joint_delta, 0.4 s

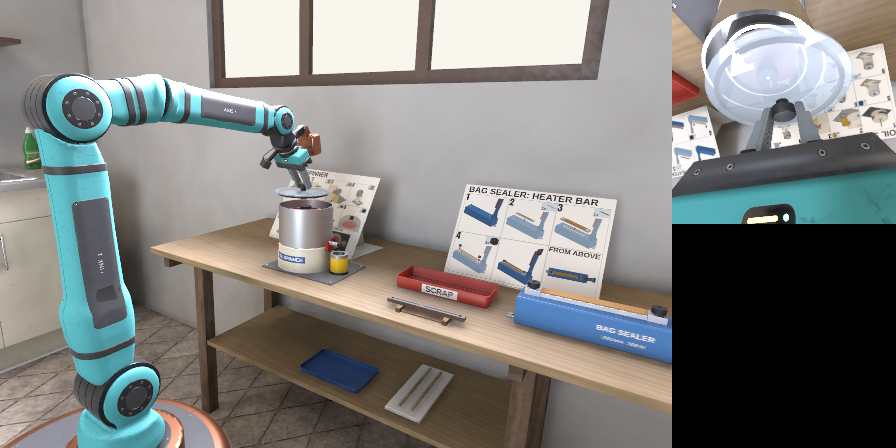R joints -17 -8 105 -3 52 5, 662 180 262, 50 12 -86, -23 97 0, 31. Base. Camera -78 -969 470, 59 77 -24, 80 -60 2

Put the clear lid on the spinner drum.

R516498523500480493470 B500500500
